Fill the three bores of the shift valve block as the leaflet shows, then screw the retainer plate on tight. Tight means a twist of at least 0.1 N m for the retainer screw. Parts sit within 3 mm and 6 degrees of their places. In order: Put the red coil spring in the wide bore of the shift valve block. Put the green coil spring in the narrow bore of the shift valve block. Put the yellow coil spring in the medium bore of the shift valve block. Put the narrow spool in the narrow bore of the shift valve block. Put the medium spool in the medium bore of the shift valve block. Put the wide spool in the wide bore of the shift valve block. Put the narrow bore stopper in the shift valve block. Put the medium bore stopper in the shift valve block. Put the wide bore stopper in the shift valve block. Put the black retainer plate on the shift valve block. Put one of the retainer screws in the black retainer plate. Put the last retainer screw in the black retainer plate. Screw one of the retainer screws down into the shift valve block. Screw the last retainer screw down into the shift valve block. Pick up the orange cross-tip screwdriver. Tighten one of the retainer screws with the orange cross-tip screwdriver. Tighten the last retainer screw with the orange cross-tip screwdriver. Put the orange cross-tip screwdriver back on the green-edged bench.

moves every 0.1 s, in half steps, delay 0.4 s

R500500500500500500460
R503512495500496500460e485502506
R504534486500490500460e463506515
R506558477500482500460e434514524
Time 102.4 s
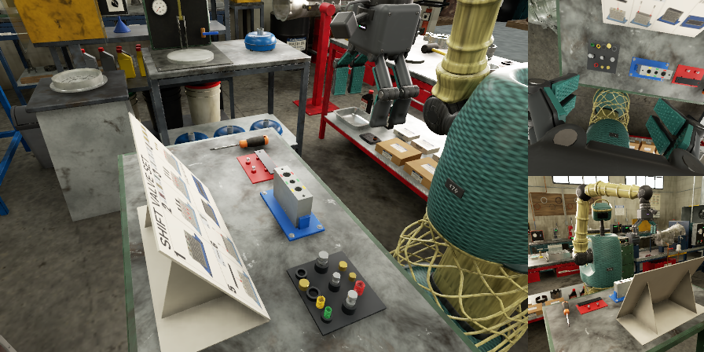C536 R541548366500600500474500596112e620475456

R509576468500476500460e428520517
R512584463500474500500e441522497
R514588463500472500500e456520479
R514590463500470500500
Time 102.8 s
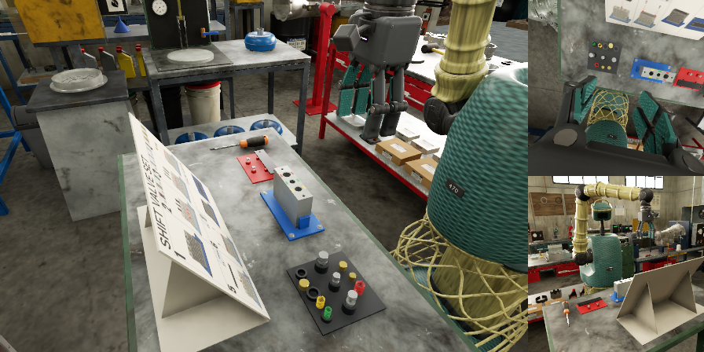C536 R542555363500600500466500594054e612477459

R512592463500470500500
R512592463498472501500
R513592465498472499500
R511592468500470500500
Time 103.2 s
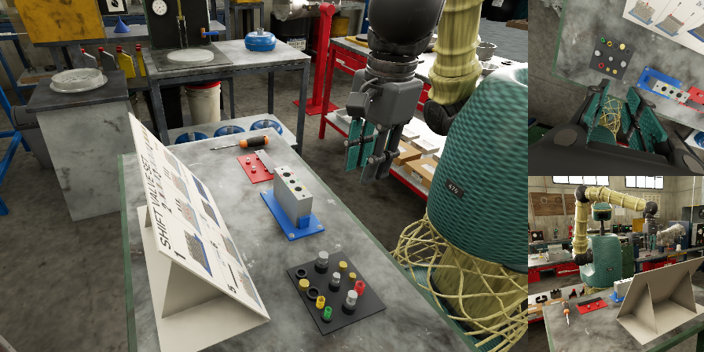C536 R545574355500600501448499585030e601481455

R510594470500470500500e454532465
R511590472498472501500
R508584479498474501500
R504572486500478500500
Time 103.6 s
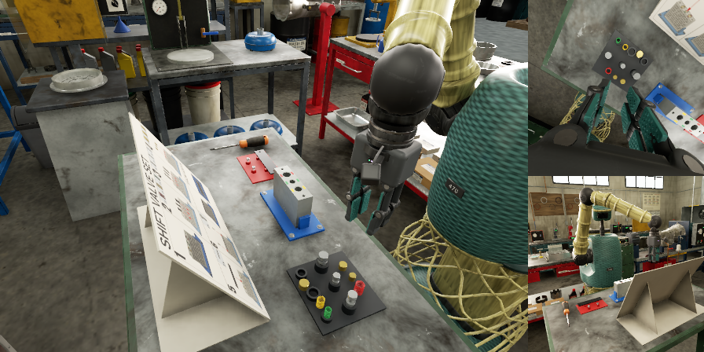C536 R547594347500600500430500572030e593487447

R504554493500484500500
R501532498498492501500
R500512500
hold
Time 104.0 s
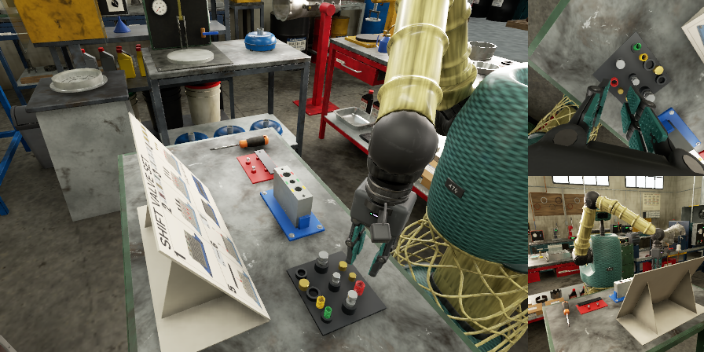C536 R549613343500600500418500557030e585494440

R500498500500500500500
hold
R502512499
R501532498
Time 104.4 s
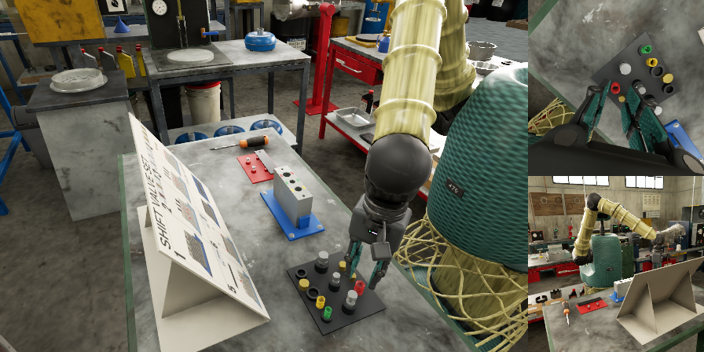C536 R549617342500600500416500554030e583495439

R501542498
R500538500
R501526502
hold
hold
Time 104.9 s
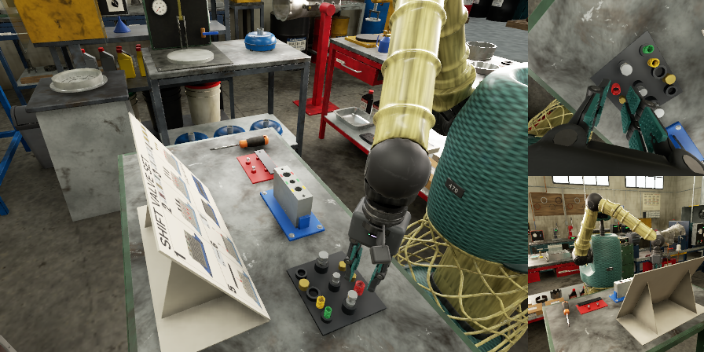C536 R549621342500600500416500554030e582497436

hold
R500500500500500500481
hold
hold
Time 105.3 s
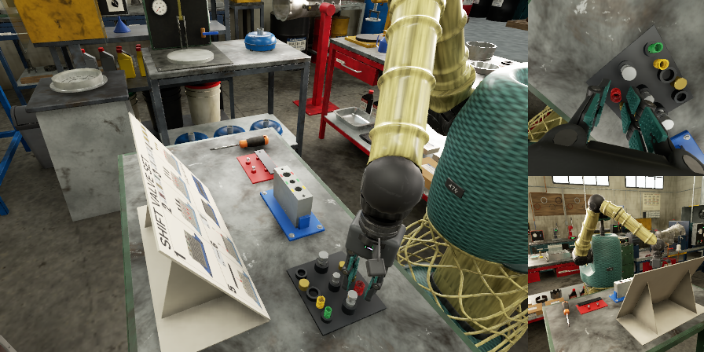C536 R549626342500600500416500554030e581498435

hold
R501494502
R499474504500500500495e501494516
R495450512e503486532
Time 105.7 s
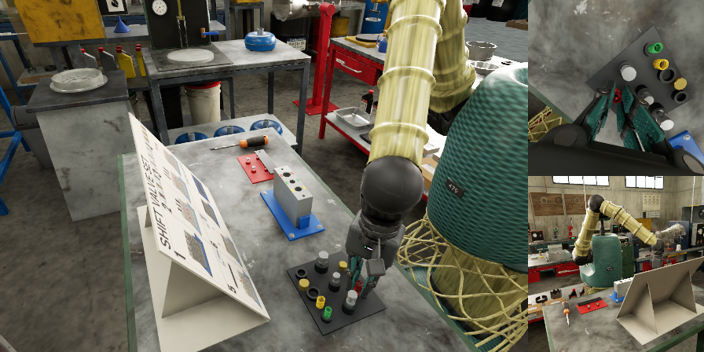C536 R549626342500600500416500554015e581498435

R484436532
R475432551
R466440568
R460450578
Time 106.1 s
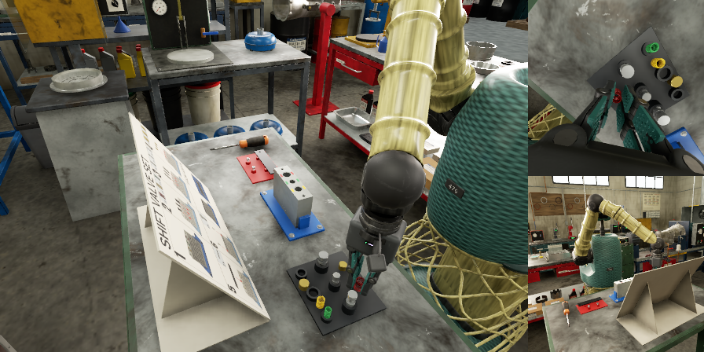C536 R549621343500600500416500554014e582496439

R458458585
R457466588e493488583
R457472588e491494582
R456476590
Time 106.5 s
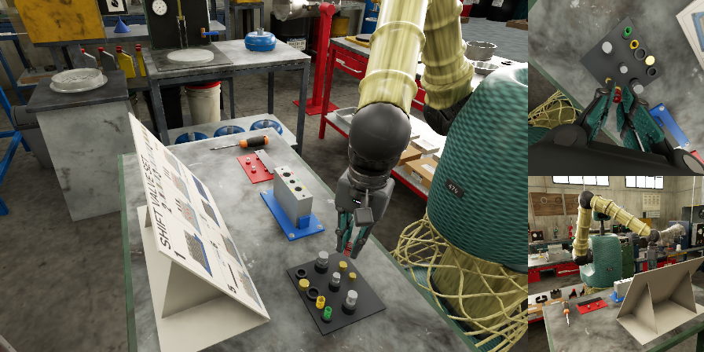C536 R542608357500600499416500554014e583491454

R456478590502498499500
R456478590
R454482591
R456488590e497506574
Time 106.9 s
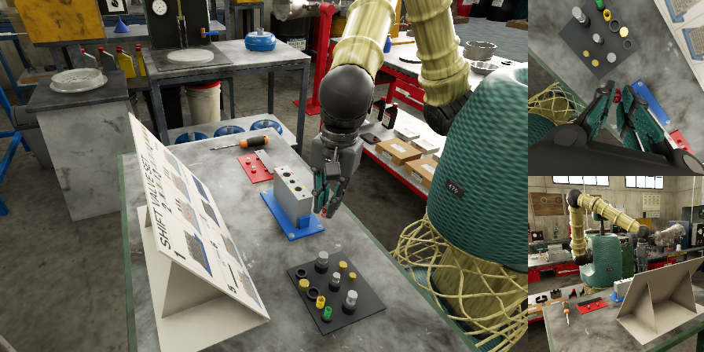C536 R532601376500600499416501554014e581489472

R458494585
R460502576
R472514554
R484522532
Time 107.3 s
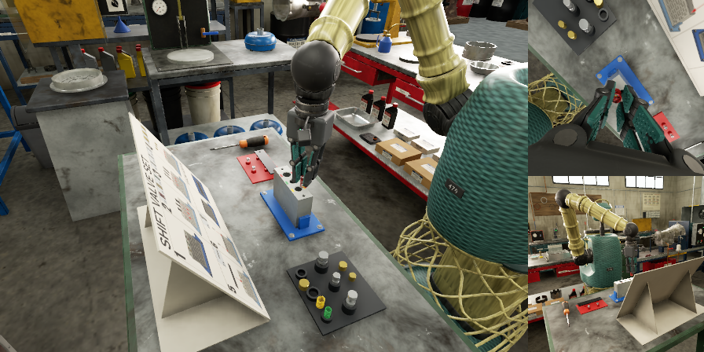C536 R523597396500600499415501553014e581490489

R493516512
hold
hold
hold
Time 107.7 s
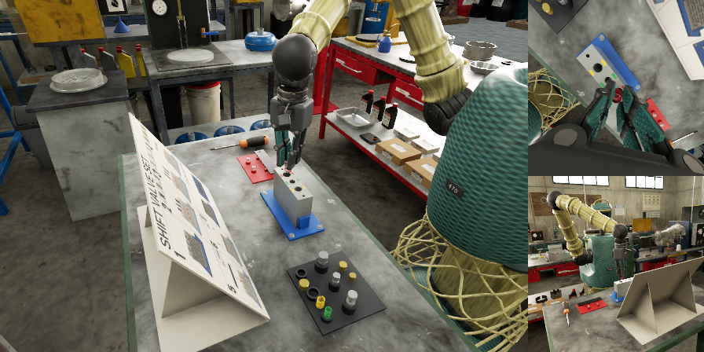C536 R516600409500600500415500553014e579492498

hold
R502504501
R504510501
R502514501
R500516500
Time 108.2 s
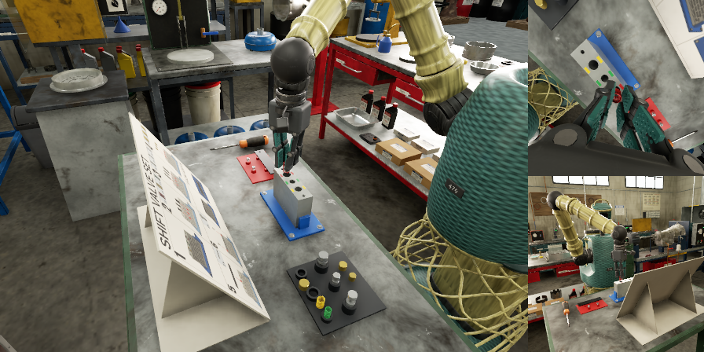C536 R516601409500600500415500553014e579492498

R500522500
R500526500
R500518500
hold
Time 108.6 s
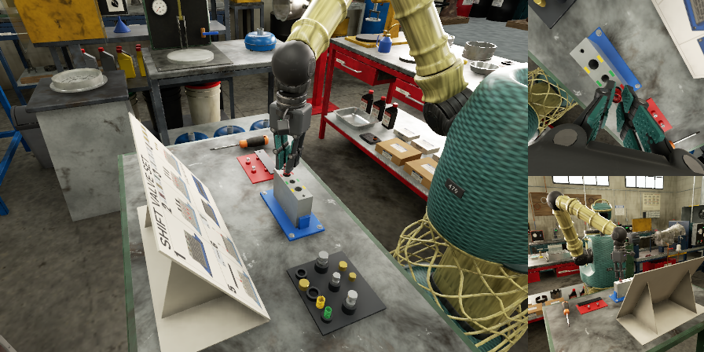C536 R516603409500600500415500553014e579492497

hold
hold
hold
R499500498500500500514
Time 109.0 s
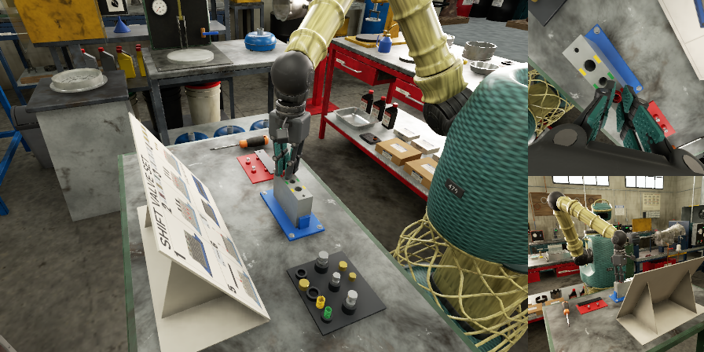C536 R516607409500600500415500553014e577493496

R501500498500500500510
R502500499
hold
R501494496
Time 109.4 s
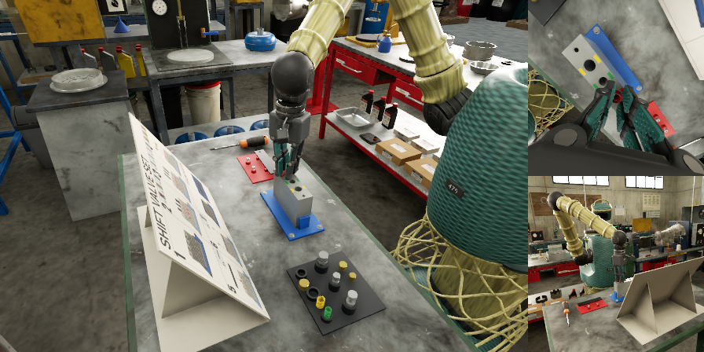C536 R516607409500600500415500553015e577493496

R504482478500496500500e496500495
R507476454500492500500
R512482428500488500500
R517492408500486500500
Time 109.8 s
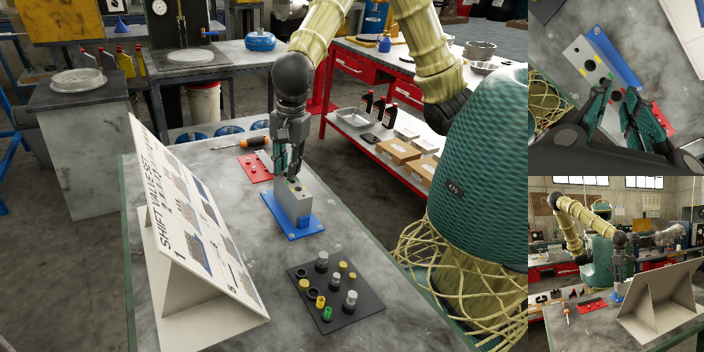C536 R516607409500600500415500553024e578492496

R518500397500486500500
R519504394498486501500e480512425
R520508396498486501500e478518425
R518512397498486501500e482520424
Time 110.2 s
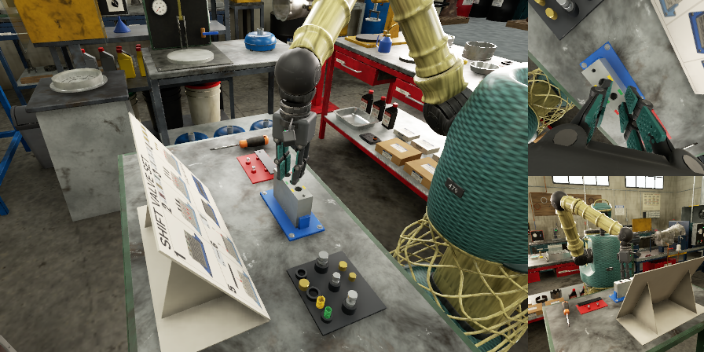C536 R519603395500600500411500546024e576493487

R518514397498486501500e483522422
R518514397498484501500e485522419
R518516397498484501500e485526419
R518516397498486501500e487530419
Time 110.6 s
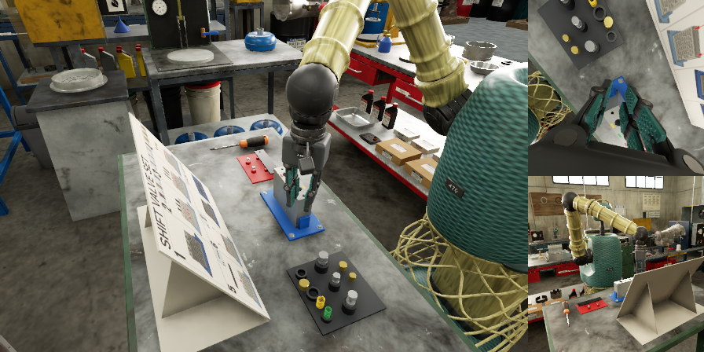C536 R523605372500600500407500536024e572496470

R518518397500486500500e489532420
R519520401500486500500e491536419
R518524405498486501500e493536425
R515526416498488501500e495534433
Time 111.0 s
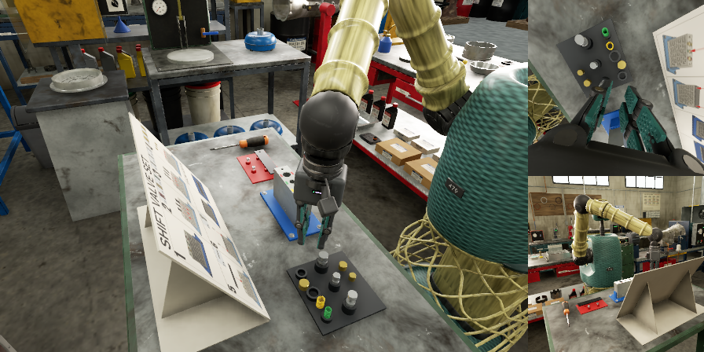C536 R527608350500600500403500525024e569501452

R512526440498490501500e494528450
R506524463498494501500e495522470
R502514485e497510488
Re500502500
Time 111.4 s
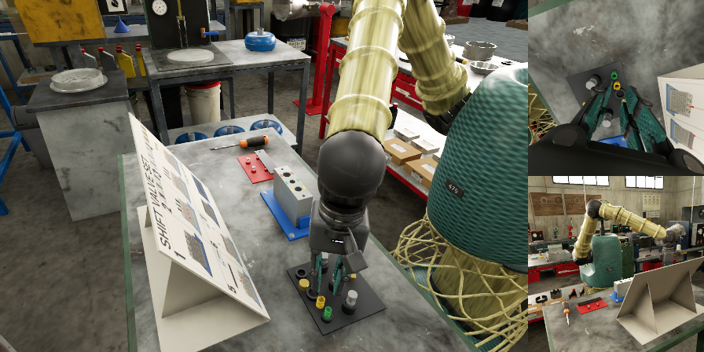C536 R531613329500600500401500515024e567509434

hold
hold
R498522501
R496542501
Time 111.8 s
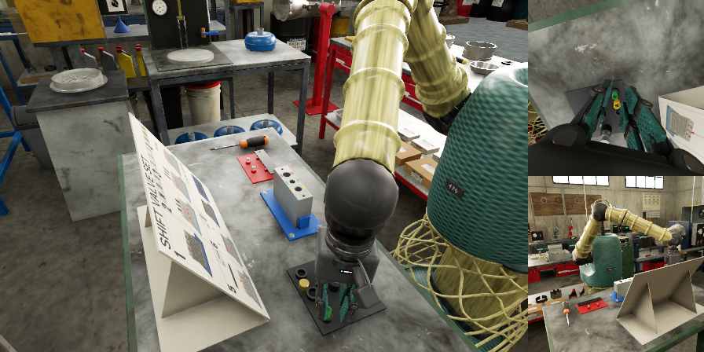C536 R531616324500600500401500513024e567512430

R498548499
R499540498
R502522499
R501506502
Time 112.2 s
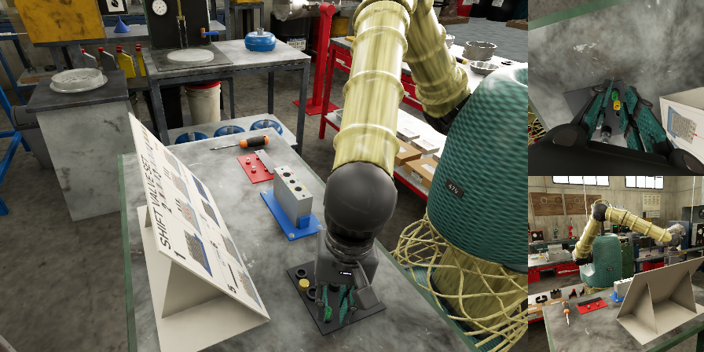C536 R531621325500600500401500513024e566514429

hold
R500500500
R500500500501500502485
R500500500
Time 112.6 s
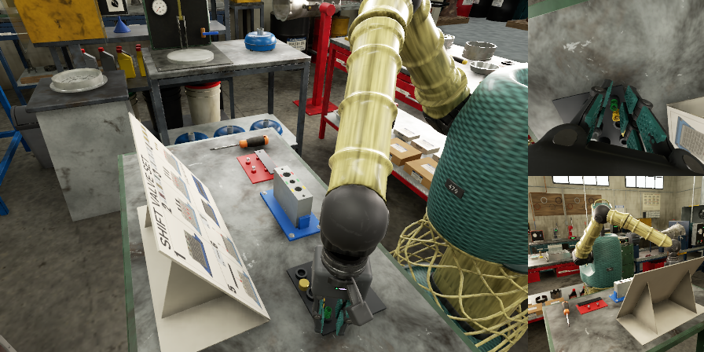C536 R531626324500600500401500513024e565516428

hold
hold
R500496500
R501476502
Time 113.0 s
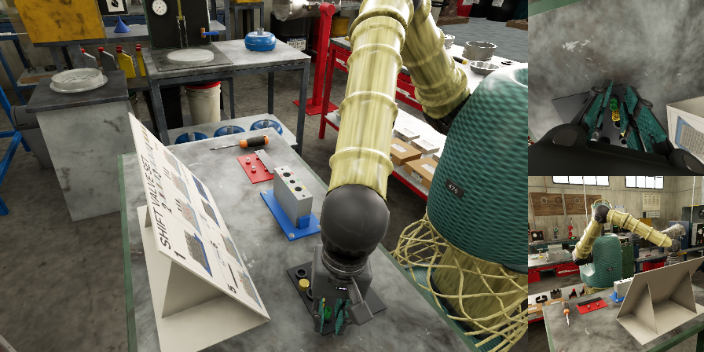C536 R531626325499600500401499513013e565515428

R499454511500502500497
R494442537500508500505e505470544
R489444564499514498500
R485450584499514498500
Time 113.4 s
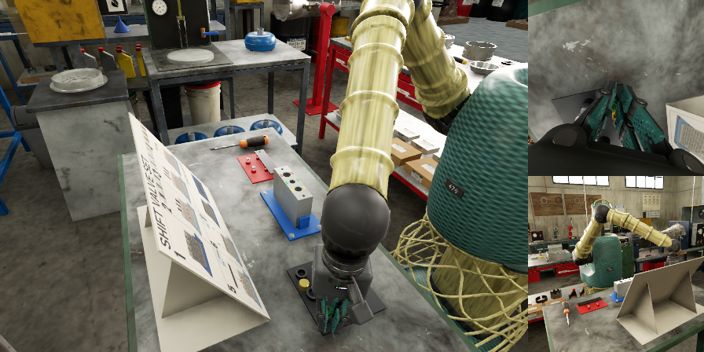C536 R531624325499600500401499513012e566514428

R485458592500514500500
R484464594502516499500
R482466595501516498500
R482470595501516498500e511470580
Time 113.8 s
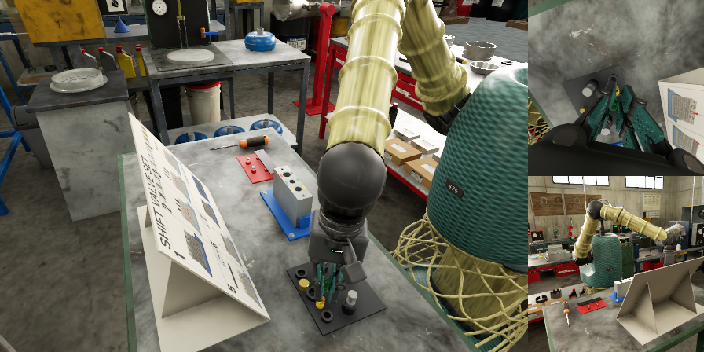C536 R529613337500600499402500521011e567506441

R483472597500516500500e512474582
R483472597500516500500e517474580
R483474597502516499500e519478578
R481476597502516499500
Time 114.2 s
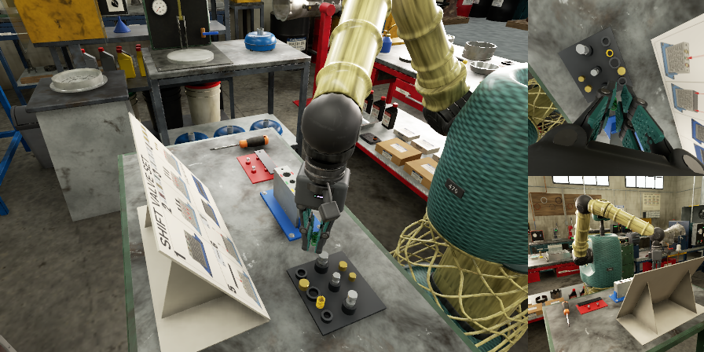C536 R525605357500600499405500532011e570498458

R481480597502514499500
R484486594502514499500
R485496586502514499500
R489510562502510499500e507498544
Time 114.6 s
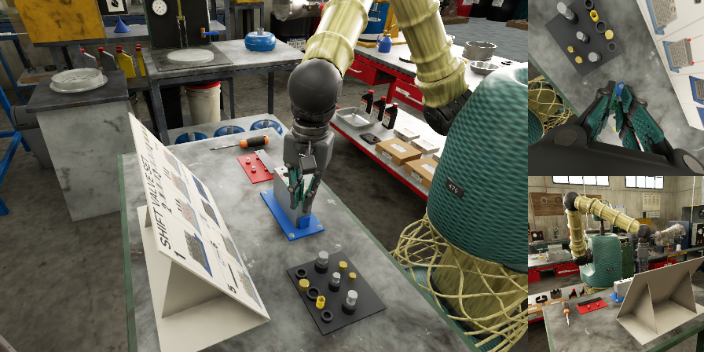C536 R521600378499600498410500543011e574493476

R492518538502508499500
R494516516
R499506504
hold
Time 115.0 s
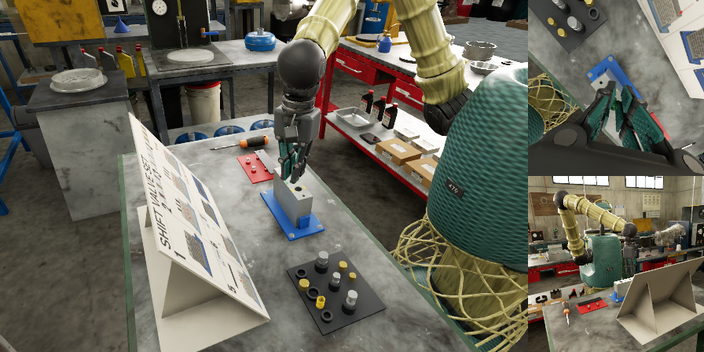C536 R518599396500600499414501552011e578491489

hold
R500504500
R501508498
R502514499
